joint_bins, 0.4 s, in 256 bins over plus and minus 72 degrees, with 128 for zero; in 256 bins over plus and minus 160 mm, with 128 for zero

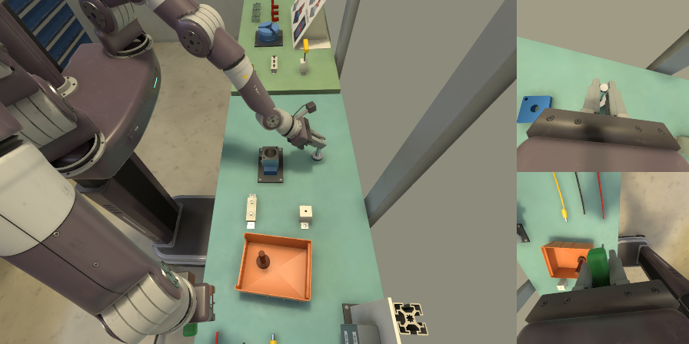R joints 45 25 30 94 0 31 -143, 336 -462 1093, 0 0 -100, -99 -13 0, 24. L joints -21 61 57 33 -131 28 -29, 633 50 941, 78 7 -62, 8 -100 -1, 15. Torso joints 903. Base. Camera 479 -482 1602, -7 53 -85, 100 4 -6

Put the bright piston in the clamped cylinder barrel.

128 128 128 128 128 128 128 0 128 103 135 143 132 127 124 0 128 128 128 128
